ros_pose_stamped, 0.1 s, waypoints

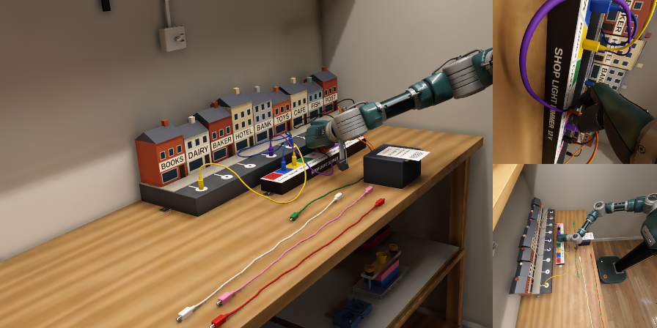R 705 -189 48, 31 -80 -51, 93 36 0, 0, tips 12 42 123, 15 62 127, 7 46 63, -10 43 55, -22 42 51. Base. Camera -160 1148 550, 62 -71 -32, -77 -64 -8
pose: {position: {x: 0.7052, y: -0.1891, z: 0.0484}, orientation: {x: 0.490, y: 0.718, z: -0.280, w: 0.407}}
gripper: {position: 0.0000}
thumb: {thumb_x: 0.0124, thumb_y: 0.0423, thumb_z: 0.1226}
index: {index_x: 0.0151, index_y: 0.0623, index_z: 0.1265}
middle: {middle_x: 0.0067, middle_y: 0.0456, middle_z: 0.0629}
ring: {ring_x: -0.0101, ring_y: 0.0431, ring_z: 0.0554}
little: {little_x: -0.0224, little_y: 0.0424, little_z: 0.0506}
base: {forward: 0.0000, left: 0.0000, turn_left: 0.000}

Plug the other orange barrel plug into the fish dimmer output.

pose: {position: {x: 0.7005, y: -0.1929, z: 0.0384}, orientation: {x: 0.490, y: 0.720, z: -0.287, w: 0.399}}
thumb: {thumb_x: 0.0200, thumb_y: 0.0741, thumb_z: 0.1046}
index: {index_x: 0.0237, index_y: 0.0212, index_z: 0.1045}
middle: {middle_x: 0.0067, middle_y: 0.0455, middle_z: 0.0629}
ring: {ring_x: -0.0107, ring_y: 0.0428, ring_z: 0.0555}
little: {little_x: -0.0218, little_y: 0.0420, little_z: 0.0508}
base: {forward: 0.0000, left: 0.0002, turn_left: 0.000}
